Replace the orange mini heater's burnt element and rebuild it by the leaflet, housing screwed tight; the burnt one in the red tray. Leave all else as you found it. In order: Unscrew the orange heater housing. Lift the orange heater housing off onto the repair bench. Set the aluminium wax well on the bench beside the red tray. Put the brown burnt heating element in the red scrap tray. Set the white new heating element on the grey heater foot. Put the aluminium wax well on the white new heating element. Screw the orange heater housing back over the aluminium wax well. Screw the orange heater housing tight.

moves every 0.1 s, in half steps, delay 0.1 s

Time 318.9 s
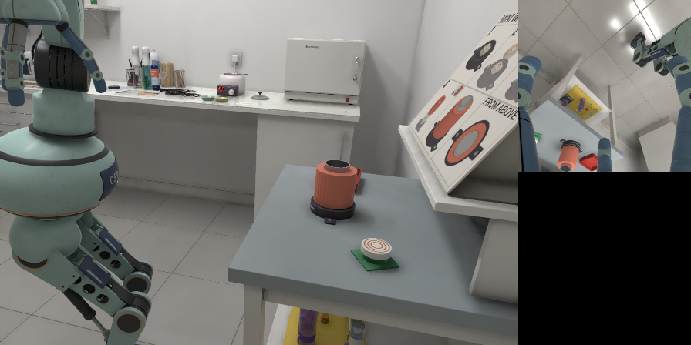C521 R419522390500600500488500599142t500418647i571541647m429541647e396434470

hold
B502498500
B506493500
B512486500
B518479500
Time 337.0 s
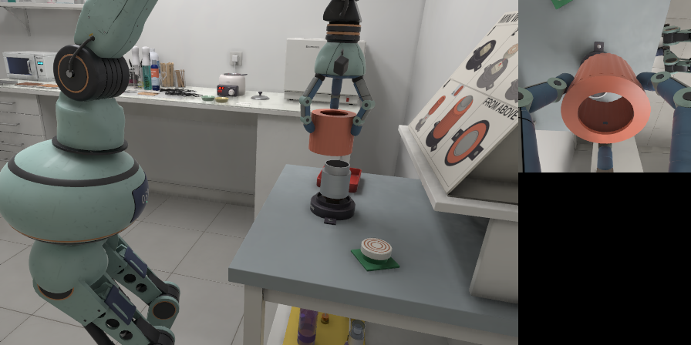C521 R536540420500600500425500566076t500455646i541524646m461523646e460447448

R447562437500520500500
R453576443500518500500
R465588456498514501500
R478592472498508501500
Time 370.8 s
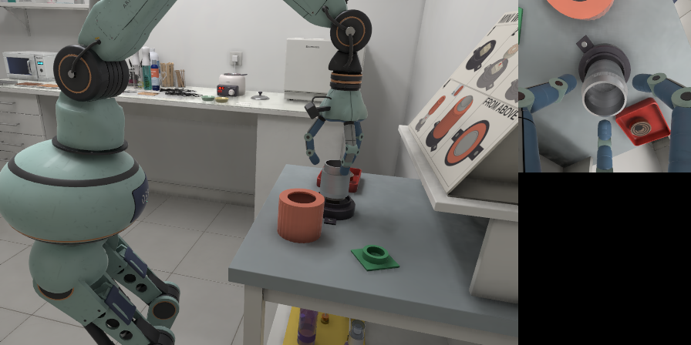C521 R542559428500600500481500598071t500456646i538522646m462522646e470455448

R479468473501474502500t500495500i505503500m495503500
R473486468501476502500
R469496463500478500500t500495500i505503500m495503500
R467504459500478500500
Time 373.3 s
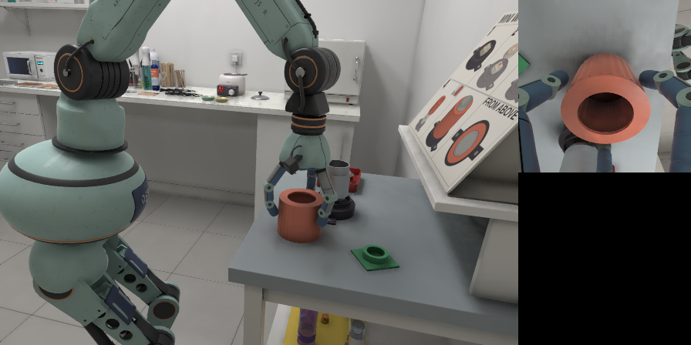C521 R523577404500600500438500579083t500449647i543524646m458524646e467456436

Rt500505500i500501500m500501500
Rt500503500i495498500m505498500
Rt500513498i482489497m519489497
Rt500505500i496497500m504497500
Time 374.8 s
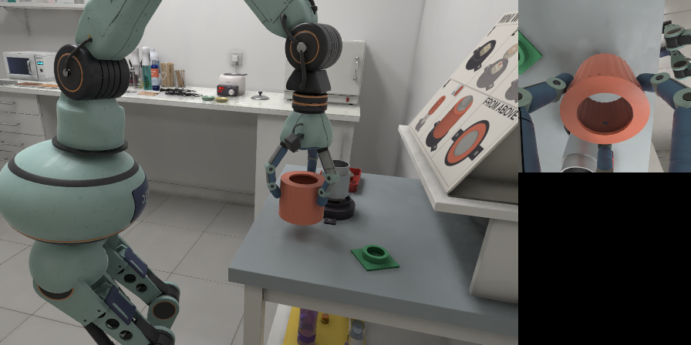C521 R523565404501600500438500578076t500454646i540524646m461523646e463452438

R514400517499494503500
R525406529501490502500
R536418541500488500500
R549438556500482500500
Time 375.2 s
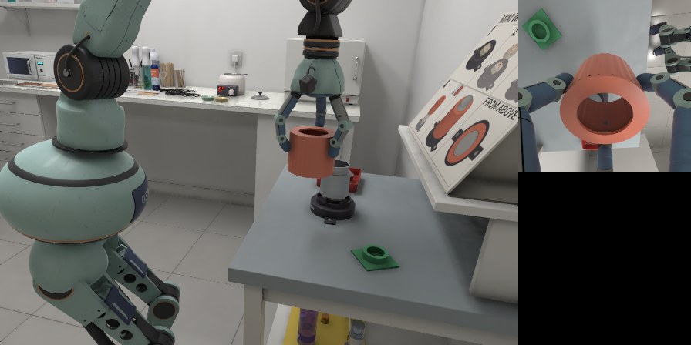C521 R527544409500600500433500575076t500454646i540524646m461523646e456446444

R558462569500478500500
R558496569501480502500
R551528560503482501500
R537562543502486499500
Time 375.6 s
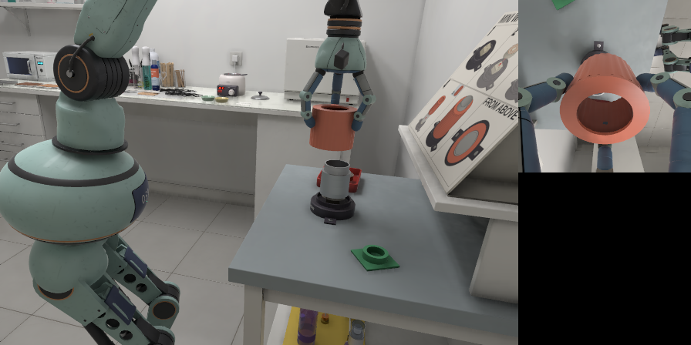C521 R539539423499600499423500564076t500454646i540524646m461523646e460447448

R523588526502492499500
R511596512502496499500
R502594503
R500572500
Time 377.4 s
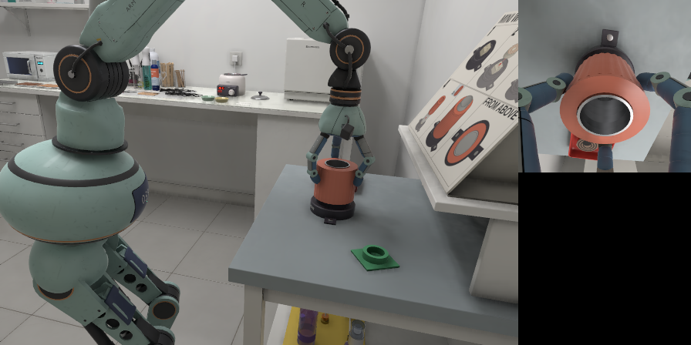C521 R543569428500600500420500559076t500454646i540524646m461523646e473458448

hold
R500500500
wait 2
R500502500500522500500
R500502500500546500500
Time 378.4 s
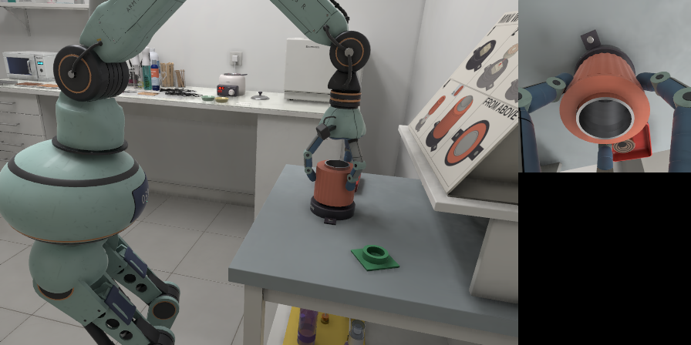C521 R543570428500600500464500593076t500454646i540523646m461523646e473458447

R500502500500610500500
R500502500500612500500
R500502500500610500500
R500502500500608500500
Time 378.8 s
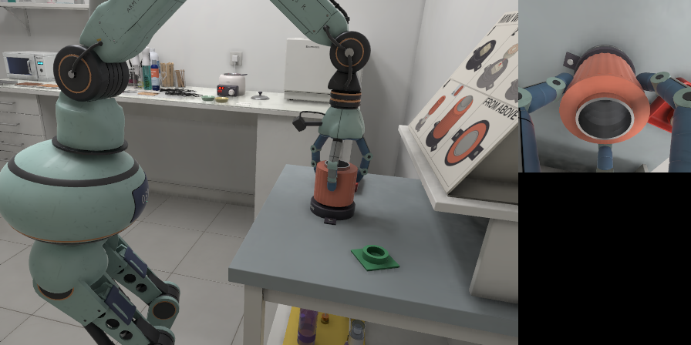C521 R543570428500600500544500590076t500454646i540523646m461523646e473459447

R500502500500610500500
R500502500500610500500
R500502500500610500500
R500502500500610500500
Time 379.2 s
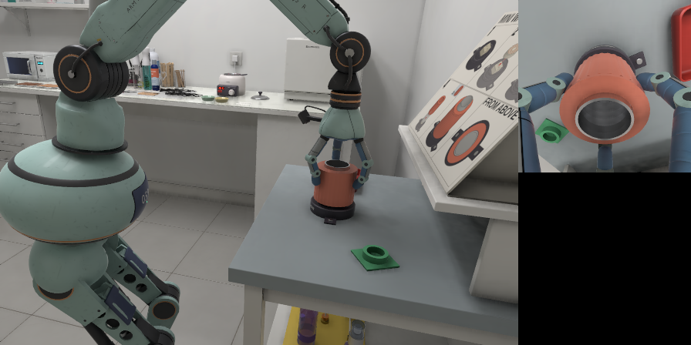C521 R543570428500600500596500528076t500454646i540523646m461523646e474459447

R501502502500610500500
R501502502500610500500
R501502502499610498500
R501502502499608498500
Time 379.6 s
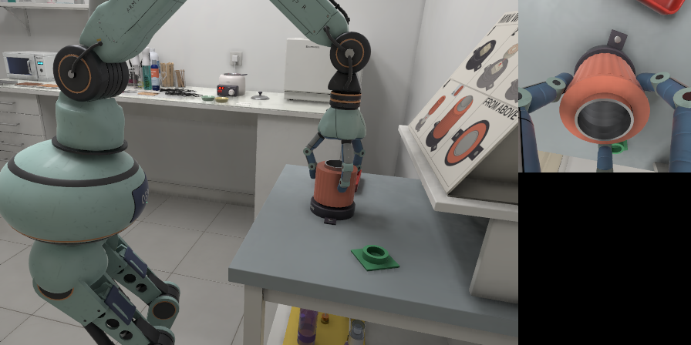C521 R543570428500600500585500448076t500454646i540524646m461523646e474459447

R501502502500610500500
R501502502500610500500
R501502502500608500500
R501502502499608498500
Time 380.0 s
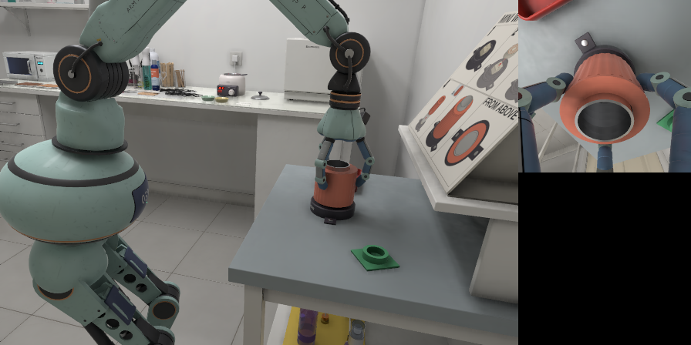C521 R543570428500600500521500402076t500454646i540524646m461523646e474459447

R501502502499612498500
R501502502500612500500
R502502499500610500500
R502502499500606500500
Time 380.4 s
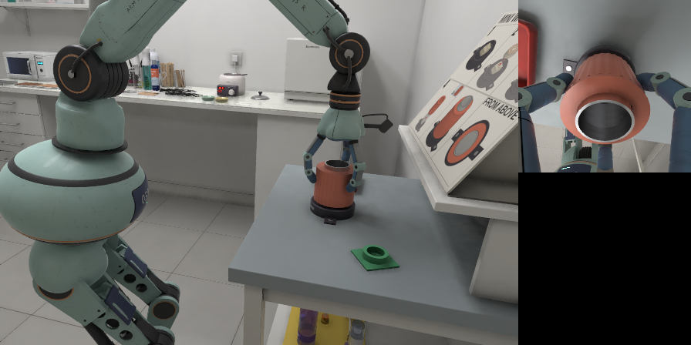C521 R543570428500600500441500420076t500454646i540524646m461523646e474459447

R501502502499598498500
R501502502499590498500
R500502500500568500500
R502502499500548500500t500524495i470481490m529482490
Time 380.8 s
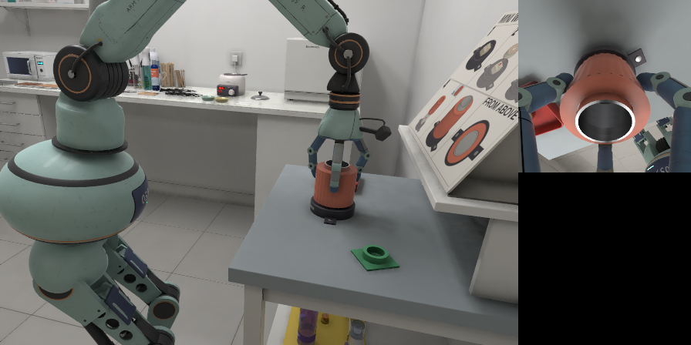C521 R543570428500600500403500477076t500454646i540524646m461523646e473459448

R502502499500526500500t500508499i489493498m510494498
Rt500499500i501500500m499500500
Rt500497500i503501500m498501500
R500502500t500495500i504502500m496502500
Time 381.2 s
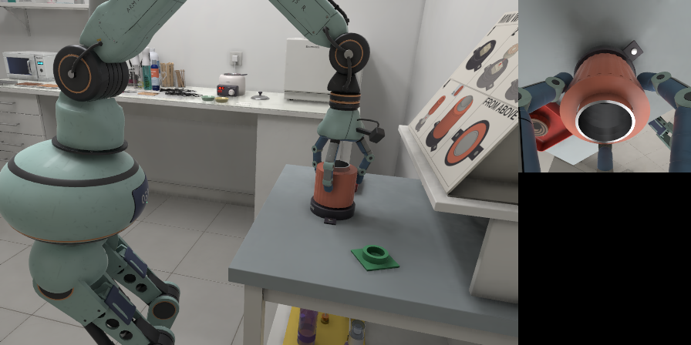C521 R543570428500600500400500494079t500452646i542525646m460524646e474459447

Rt500494500i505503500m494503500
Rt500496500i504502500
Ri502501500m497501500
R500500500500494500500t500498500i502501500m498501500
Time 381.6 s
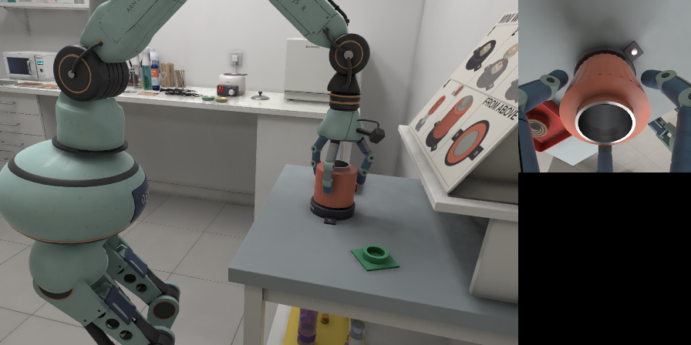C521 R543571428500600500400500494090t500447646i546527646m454527646e474459447

R500500500500470500500
R500500500500444500500
R500500500500416500500
R500498500500400500500
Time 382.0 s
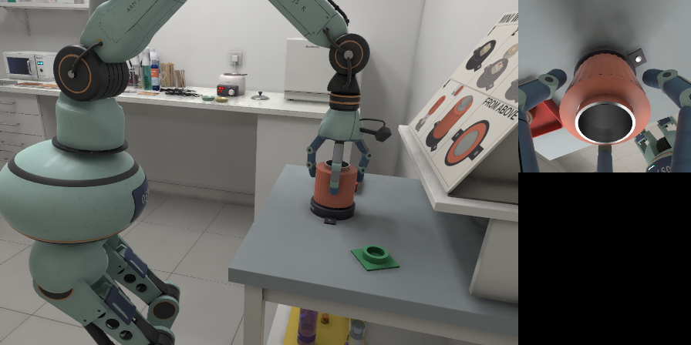C521 R543571428500600500407500464093t500445646i547528646m453527646e474459447

R500500500500394500500
R500500500500392500500
R500500500500390500500
R502500499500390500500
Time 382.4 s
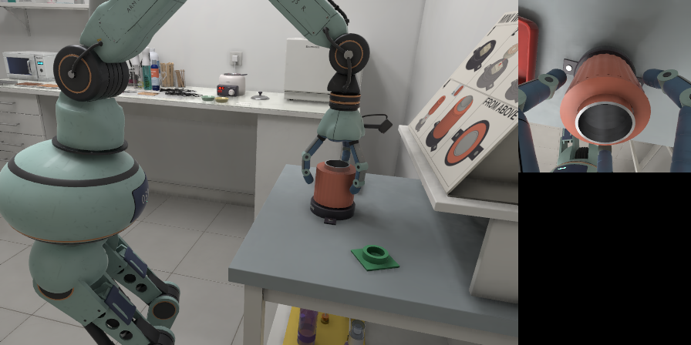C521 R543571428500600500461500408093t500445646i547528646m453528646e474459447

R500500500500392500500
R500500500500394500500
R500500500500392500500
R500500500500390500500
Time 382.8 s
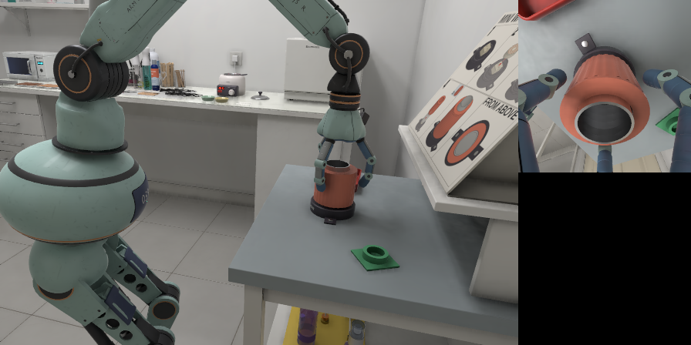C521 R543570428500600500541500409093t500445646i547528646m453528646e474459447

R500500500500392500500
R500500500498392501500
R500500500498392501500
R500500500500390500500
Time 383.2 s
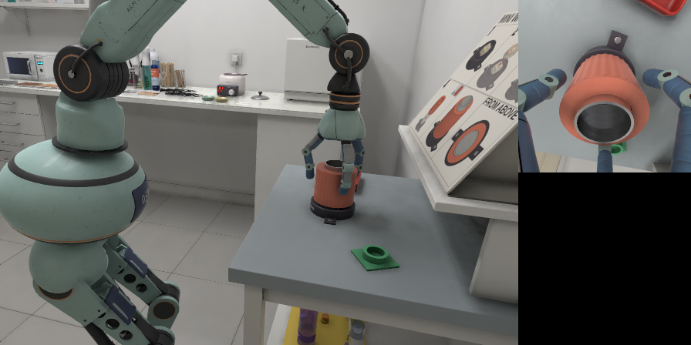C521 R543570428500600500595500467093t500445646i547528646m453528646e474459447

R500500500500392500500
R500500500500394500500
R500500500500392500500
R500500500498394501500t500502500i499499500m501499500
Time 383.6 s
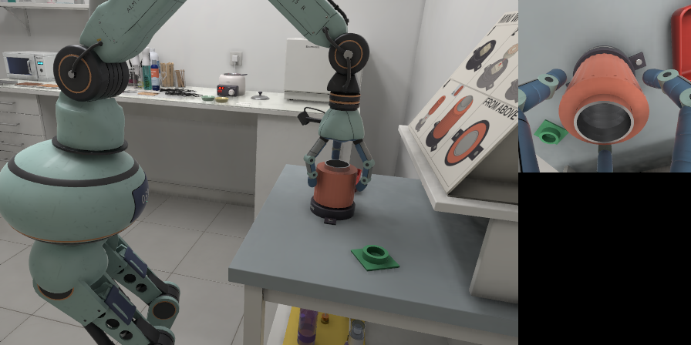C521 R543570428500600500588499547093t500445646i547528646m453528646e474459447

R500500500498400501500t500505500i494496500m506496500
R500500500500408500500t500501500i499499500m501499500
R500500500500426500500t500500501
R500500500500448500500t500499500
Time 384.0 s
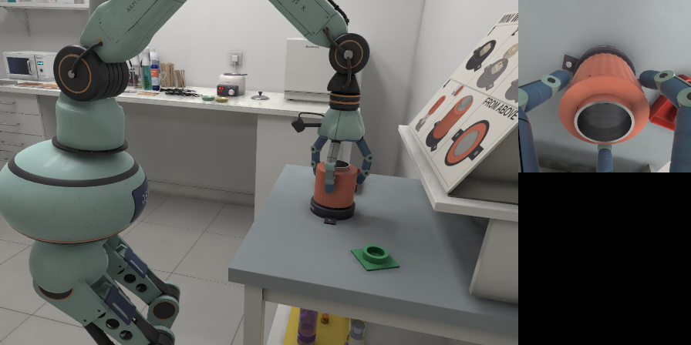C521 R543570428500600500534500594087t500448646i545526646m456526646e474459447

R500500500500474500500i501501500
R500500500500492500500
hold
Rt500506500i495497500m505497500
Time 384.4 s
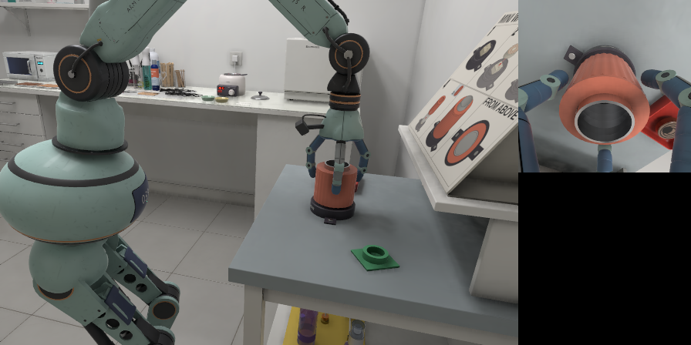C521 R543570428500600500517500599089t500447646i546527646m455526646e474459447

Rt500503500i496498500m504498500
Rt500513499i483490498m517490498
Rt500505500i496497500m504497500
Rt500503500i496498500m504497500
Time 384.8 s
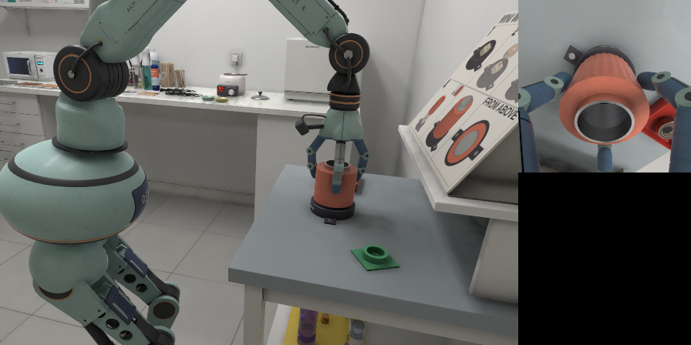C521 R543570428500600500517500599079t500452646i541524646m459524646e474459447

Rt500515498i481489496m519489496
Rt500528493i466481488m534481488
Rt500533490i460477483m540477483
hold
Rt500531491i461478484
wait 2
R500500500500520500500
R500500500500546500500
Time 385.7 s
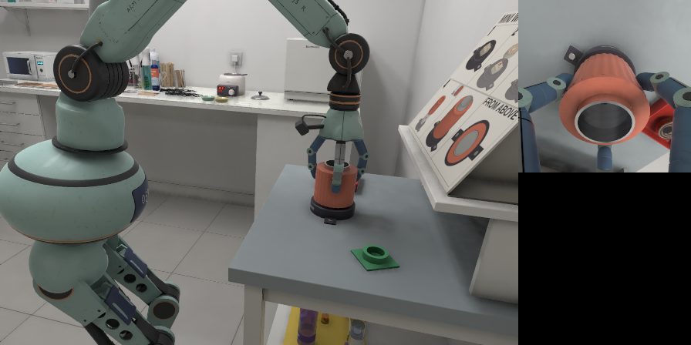C521 R543571428500600500519500598076t500454646i540523646m460523646e474459447

R500500500500570500500
R501500502500588500500
R501500502500602500500
R501500502500608500500
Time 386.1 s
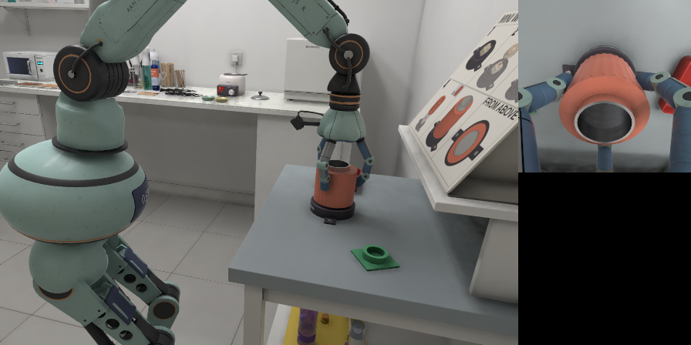C521 R543571428500600500569500572076t500454646i540523646m460523646e474459447

R501500502500608500500
R500500500500608500500
R500500500500610500500
R501500502500610500500
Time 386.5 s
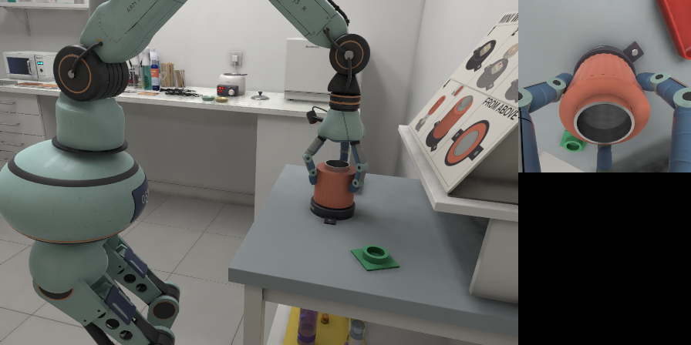C521 R543571428500600500600500498076t500454646i540523646m460523646e474459447

R501500502502608499500
R501500502502612499500
R503500501500610500500
R503500501500610500500
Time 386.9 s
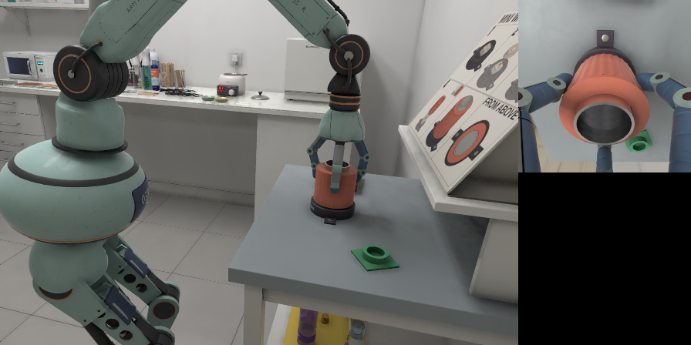C521 R543571428500600500566500425076t500454646i540523646m460523646e474459447

R501500502500610500500m540479483
R500500500500608500500
R502500499499610498500
R502500499499606498500
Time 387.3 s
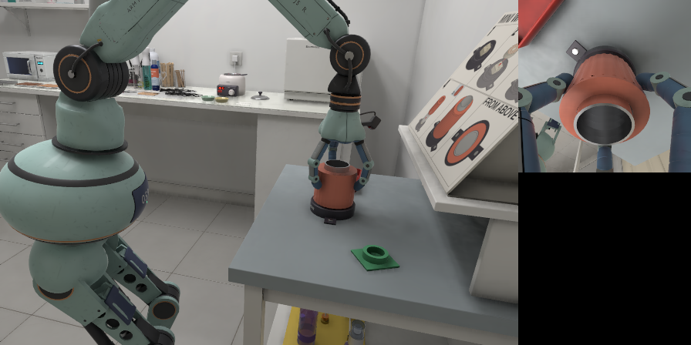C521 R543571428500600500489500401076t500454646i540523646m460523646e474459447

R503500501500588500500
R502500499500568500500
R502500499499546498500
R502500499499532498500
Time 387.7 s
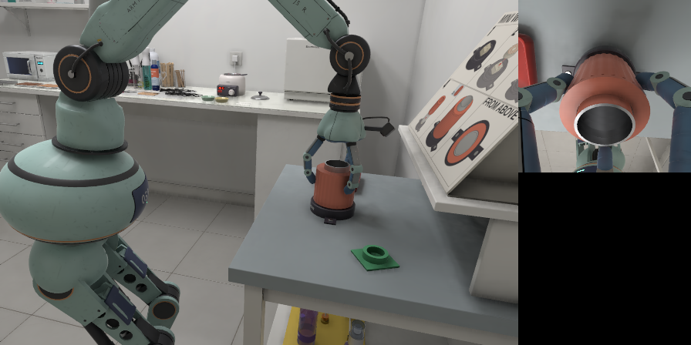C521 R543571428500600500435500424076t500454646i540523646m461524646e474459447

R502500499500526500500i460480483
R502500499500526500500
R502500499500520500500
R502500499500512500500
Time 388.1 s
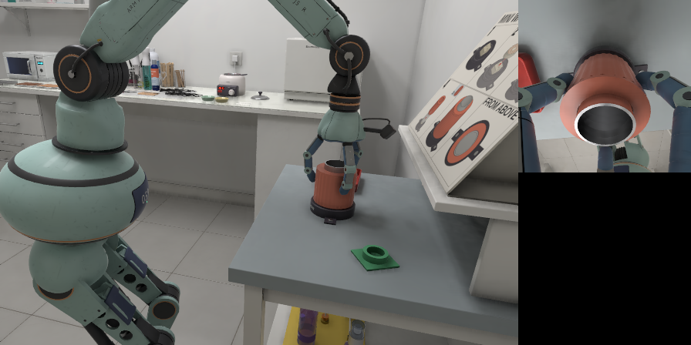C521 R543571428500600500422500438076t500454646i541523646m461524646e474459447

R502500499500510500500m538476483
R502500499499510498500i459481483
R500500500500500500500
Ri457483483m535474484
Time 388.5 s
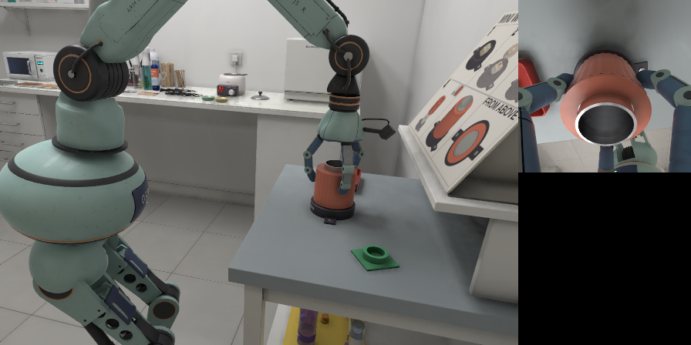C521 R543571429500600500419500442076t500455646i542522646m463526646e474459447

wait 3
Rt500529492i459481484m535476485
Rt500514498i479491496m518488496
Rt500499500i500500501m500500501
Rt500498500i502501500m498501500
Rt500496500i503502500m496502500
Rt500494500i504503500m494502500
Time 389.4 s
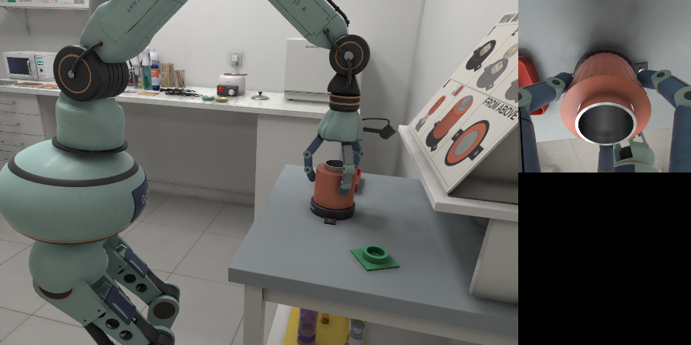C521 R543571428500600500420500440080t500453646i544523647m460526647e474459447

Rt500494500i504504500m494501500
Rt500497500i501502500m496500500
Rt500499500
R500484500t500499500m499500500
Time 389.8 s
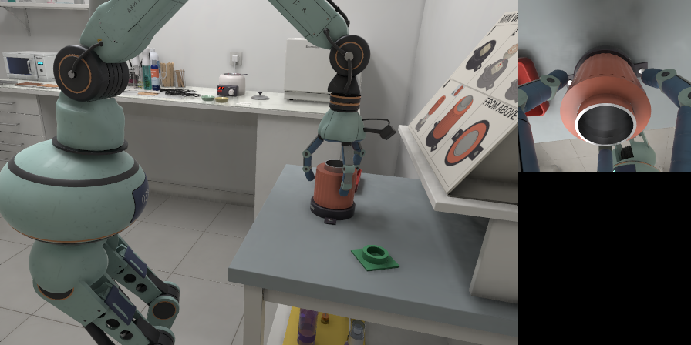C521 R543571428500600500419500441091t500447646i547526647m455527647e474459447

R500460500i500501500m499500500
R500428500t500497500i502502500m497501500
R498404501t500499500i501501500m499500500
R483392504t500496500i503502500m496502500
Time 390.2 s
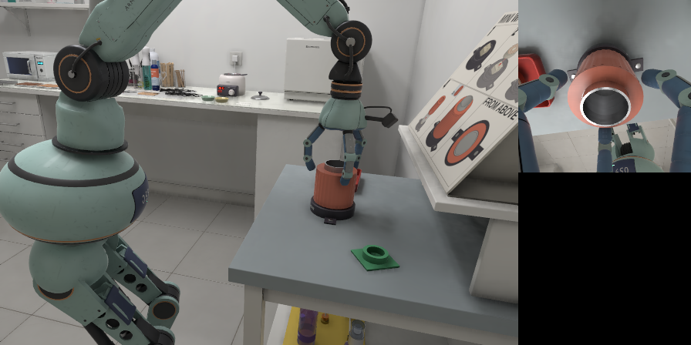C521 R543563428500600500419500441092t500446646i547527647m454527647e471456448

R462400509t500499500i501500500m499501500
R452424511t500496500i503502500m496502500
R454452510m498501500
R468476507m498501500
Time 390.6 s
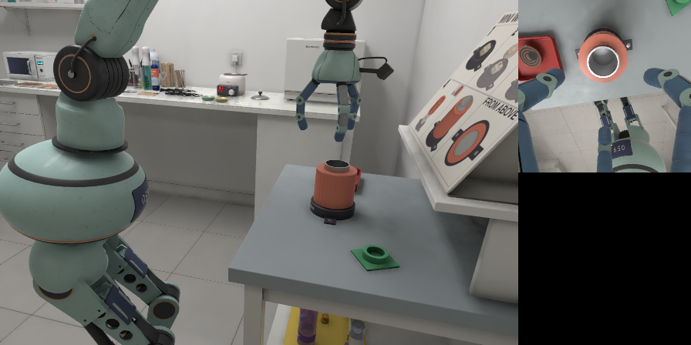C521 R537542430500600500419500441097t500443646i549528647m451528647e459446451

R487494502500500500500
hold
hold
hold
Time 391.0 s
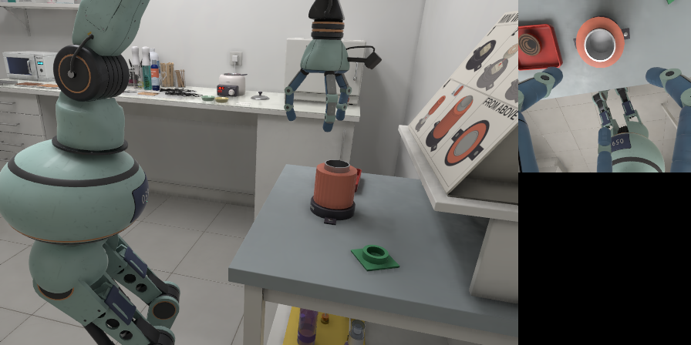C521 R532539431501600500419500441101t500441646i551529647m449529647e454443452

hold
hold
hold
hold
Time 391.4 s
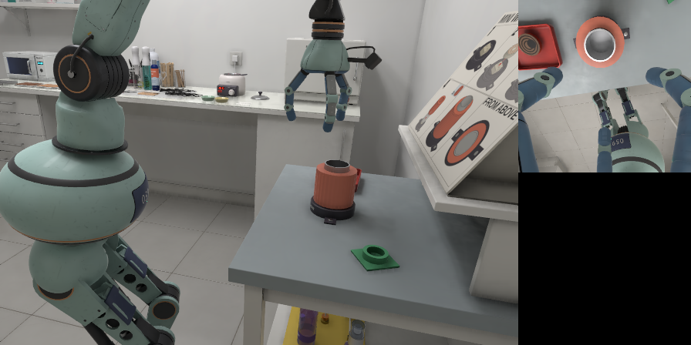C521 R532539431500600500419500441101t500441646i551529647m449529647e454443452

hold
hold
hold
hold
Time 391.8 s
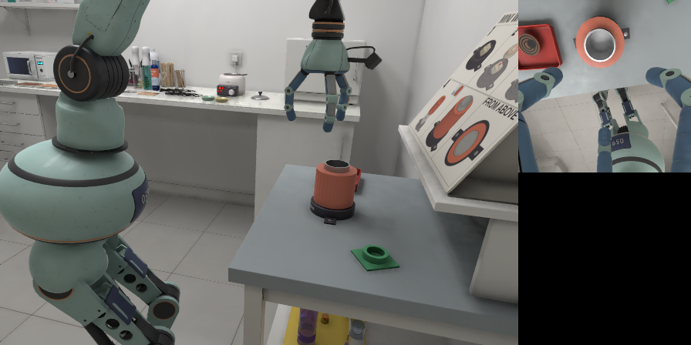C521 R532539431500600500419500441101t500441646i551529647m449529647e455443452

done
